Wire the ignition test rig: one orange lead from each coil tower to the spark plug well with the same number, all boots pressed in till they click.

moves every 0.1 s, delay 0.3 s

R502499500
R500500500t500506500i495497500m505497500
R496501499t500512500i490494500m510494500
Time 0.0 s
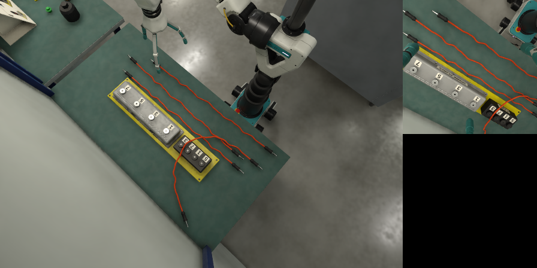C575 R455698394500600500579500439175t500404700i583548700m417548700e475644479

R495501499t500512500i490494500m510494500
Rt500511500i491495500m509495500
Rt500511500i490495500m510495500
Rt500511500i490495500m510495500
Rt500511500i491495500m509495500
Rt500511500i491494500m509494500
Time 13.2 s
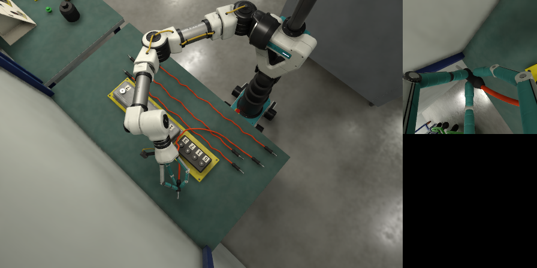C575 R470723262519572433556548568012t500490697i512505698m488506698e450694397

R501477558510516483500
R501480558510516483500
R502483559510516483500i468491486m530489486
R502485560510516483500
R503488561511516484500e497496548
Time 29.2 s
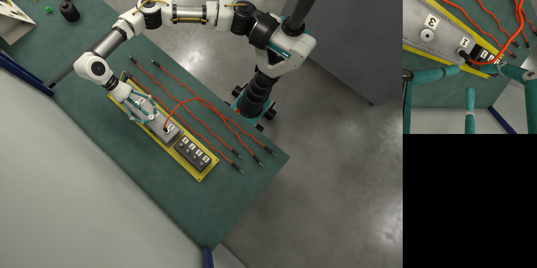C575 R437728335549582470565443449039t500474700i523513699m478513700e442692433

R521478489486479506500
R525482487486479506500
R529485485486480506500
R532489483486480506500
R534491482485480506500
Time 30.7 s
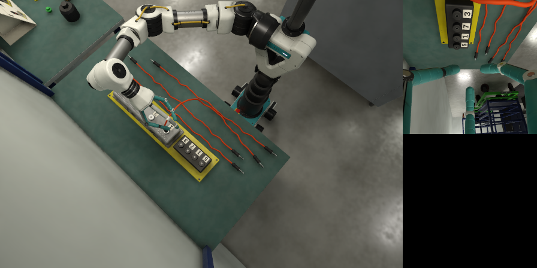C575 R467710318555577468580463548039t500474700i523513699m478513700e444690421

R546503475484481506500
R545504476484481506500
R544505477484481507500
R542506477484481507500
R541507478484481507500
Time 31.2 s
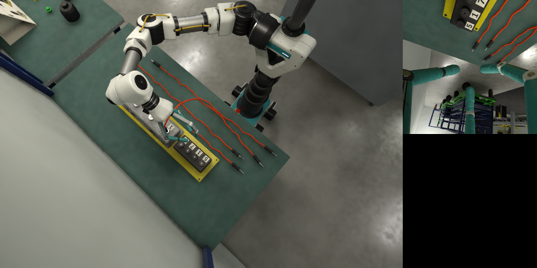C575 R485711308557575467565483574039t500474700i523513699m478513700e445693413

R539508479484481507500
R538509480483481506500
R536511481483482506500e506511482
R534512482483482507500
R532513483483482507500
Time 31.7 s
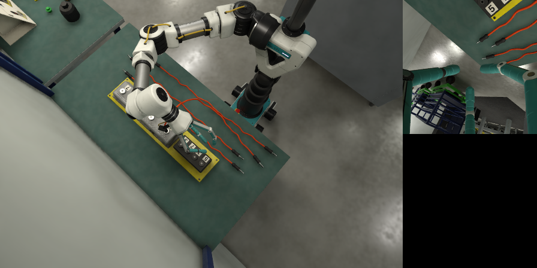C575 R501714298559573466544506590039t500474700i523513699m478513700e447696403

R531515484484482507500
R528516485483482507500
R526517486483482507500
R523519488483482507500
R520521490483482507500
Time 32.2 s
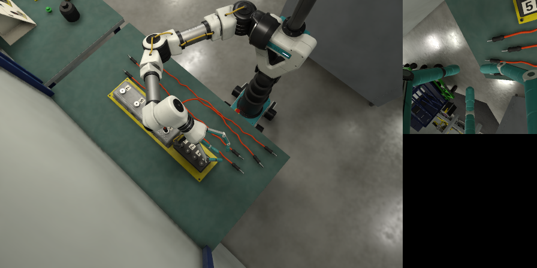C575 R514719291561571465518531593039t500474700i523513699m478513700e450701396

R518523491483483507500
R514526493483483508500
R511528495483483508500
R507531497482483508500
R504533499482483507500
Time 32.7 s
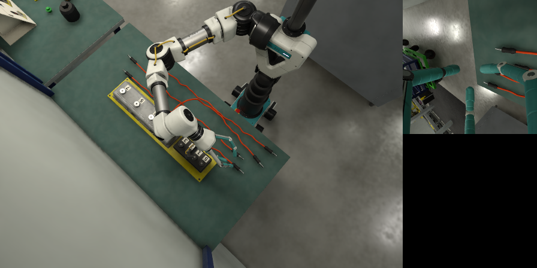C575 R523727286563569464491552585039t500474700i523513699m478513700e452708391

R502536500482483507500
R501539500483483508500
R501542500483483508500
R501545500483483508500
R501549501484485507500
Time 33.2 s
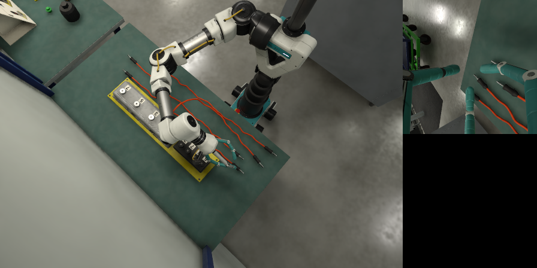C575 R525739284565567463467568565039t500474700i523513699m478513700e453718392

R501550501486487506500
R501546500489491505500
R501539500493494503500
R502525500
hold
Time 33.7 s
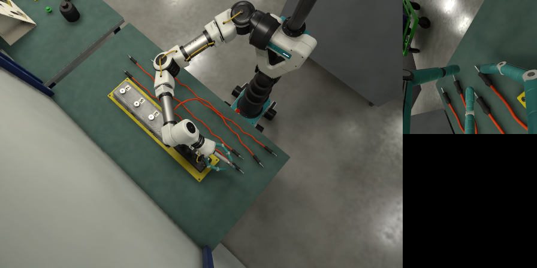C575 R525758284566565462448576539039t500474700i523513699m478513700e455731395

hold
R501501500
hold
hold
hold
